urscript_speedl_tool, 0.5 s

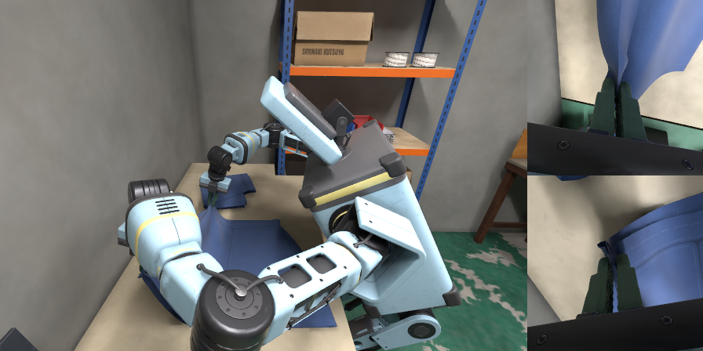R -203 570 881, -23 97 3, 97 23 -12, 6. L -278 480 455, -22 97 3, 97 23 -13, 4. Base. Camera 676, 1 45 89, 100 -1 0

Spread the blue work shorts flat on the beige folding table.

speedl(in_tool([0.004, 0.015, -0.019, 0.05, 0.01, 0.03]), a=5) # right
rq_move(246) # right
speedl(in_tool([0.006, 0.030, -0.037, 0.06, 0.00, 0.03]), a=5) # left
rq_move(255) # left
set_base([0.000, 0.000, 0.000])
